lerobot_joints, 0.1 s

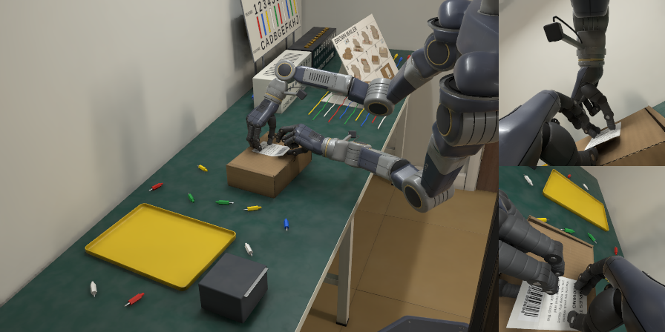R joints 40 50 -41 59 62 -78 -58, 593 -278 90, 1 0 -100, 61 79 0, 32, tips 15 22 124, 24 69 125, 6 68 125, -10 40 66, -21 39 60. L joints -72 35 24 43 -123 -46 118, 519 -251 107, 80 -23 -55, -55 6 -83, 36, tips 17 -18 124, 24 -69 126, 6 -69 125, -10 -41 64, -22 -39 58. Torso joints 593. Base. Camera 252 1164 858, 23 -84 -50, -97 -23 -5
{"right_j1.pos": 39.9, "right_j2.pos": 50.1, "right_j3.pos": -41.5, "right_j4.pos": 59.4, "right_j5.pos": 61.7, "right_j6.pos": -78.4, "right_j7.pos": -57.5, "right_grip.pos": 33, "right_thumb_x.pos": 15.1, "right_thumb_y.pos": 22.1, "right_thumb_z.pos": 124.5, "right_index_x.pos": 24.0, "right_index_y.pos": 69.4, "right_index_z.pos": 125.3, "right_middle_x.pos": 6.3, "right_middle_y.pos": 68.3, "right_middle_z.pos": 124.9, "right_ring_x.pos": -9.6, "right_ring_y.pos": 40.1, "right_ring_z.pos": 65.9, "right_little_x.pos": -21.0, "right_little_y.pos": 38.7, "right_little_z.pos": 59.9, "left_j1.pos": -71.8, "left_j2.pos": 34.8, "left_j3.pos": 23.7, "left_j4.pos": 43.5, "left_j5.pos": -123.0, "left_j6.pos": -45.5, "left_j7.pos": 117.7, "left_grip.pos": 38, "left_thumb_x.pos": 16.6, "left_thumb_y.pos": -17.5, "left_thumb_z.pos": 123.7, "left_index_x.pos": 23.9, "left_index_y.pos": -68.8, "left_index_z.pos": 125.5, "left_middle_x.pos": 6.2, "left_middle_y.pos": -68.6, "left_middle_z.pos": 125.0, "left_ring_x.pos": -9.7, "left_ring_y.pos": -40.9, "left_ring_z.pos": 64.4, "left_little_x.pos": -21.8, "left_little_y.pos": -39.3, "left_little_z.pos": 57.6, "t1.pos": 593.2, "forward.pos": 0.0, "left.pos": 0.0, "turn_left.pos": 0.0}

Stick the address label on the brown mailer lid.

{"right_j1.pos": 39.7, "right_j2.pos": 49.2, "right_j3.pos": -41.7, "right_j4.pos": 57.7, "right_j5.pos": 61.4, "right_j6.pos": -77.2, "right_j7.pos": -58.8, "right_grip.pos": 32, "right_thumb_x.pos": 15.9, "right_thumb_y.pos": 26.7, "right_thumb_z.pos": 124.4, "right_index_x.pos": 23.3, "right_index_y.pos": 71.3, "right_index_z.pos": 126.1, "right_middle_x.pos": 6.3, "right_middle_y.pos": 73.9, "right_middle_z.pos": 126.9, "right_ring_x.pos": -9.7, "right_ring_y.pos": 40.0, "right_ring_z.pos": 65.9, "right_little_x.pos": -20.8, "right_little_y.pos": 38.7, "right_little_z.pos": 59.9, "left_j1.pos": -74.2, "left_j2.pos": 32.9, "left_j3.pos": 24.8, "left_j4.pos": 47.3, "left_j5.pos": -120.6, "left_j6.pos": -45.2, "left_j7.pos": 114.8, "left_grip.pos": 41, "left_thumb_x.pos": 14.2, "left_thumb_y.pos": -15.2, "left_thumb_z.pos": 123.7, "left_index_x.pos": 24.7, "left_index_y.pos": -69.4, "left_index_z.pos": 125.4, "left_middle_x.pos": 6.7, "left_middle_y.pos": -68.6, "left_middle_z.pos": 125.1, "left_ring_x.pos": -9.7, "left_ring_y.pos": -41.1, "left_ring_z.pos": 65.1, "left_little_x.pos": -21.7, "left_little_y.pos": -39.5, "left_little_z.pos": 59.2, "t1.pos": 592.2, "forward.pos": -0.1, "left.pos": 0.0, "turn_left.pos": 0.0}
